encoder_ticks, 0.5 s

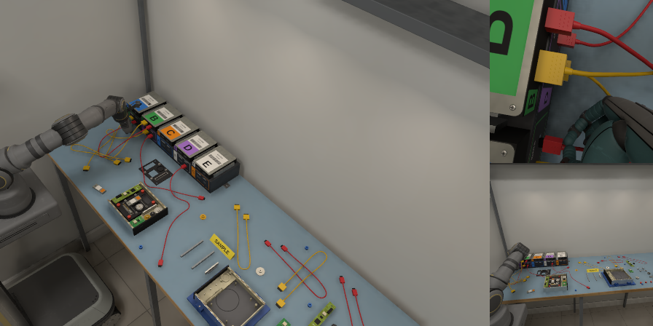R joints 24 64 56 79 125 -45 -14, 621 147 35, 56 63 -54, -27 -48 -84, 0, tips 11 31 91, 17 39 91, 6 38 52. Torso joints 564. Base. Camera -26 -1078 1203, 54 45 -72, 71 -70 10
2327,2775,2684,2949,3471,1536,1888,0,11,31,91,17,39,91,6,38,52,564,0,0,2048

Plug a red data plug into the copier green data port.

2295,2810,2691,2861,3505,1462,1873,0,16,44,83,20,27,81,6,38,52,564,0,0,2048
